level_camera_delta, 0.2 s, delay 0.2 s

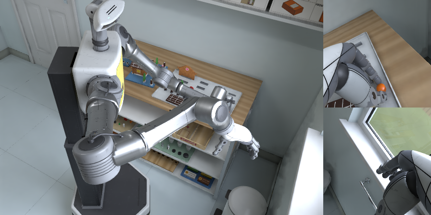R 274 770 603, 0 100 0, 100 0 3, 104, tips 9 -10 133, 25 112 135, 7 113 135, -11 113 131. L 469 1245 1291, 18 98 -11, -49 -1 -87, 6, tips 16 -34 134, 17 -66 135, 7 -47 80, -11 -43 71. Base. Camera 1265, 3 69 72, 100 -4 0

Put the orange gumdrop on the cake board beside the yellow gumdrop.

R500500500500500500500t500500500 L501492500500500500494t501491498i501508498m500500498r500500498 B500500500
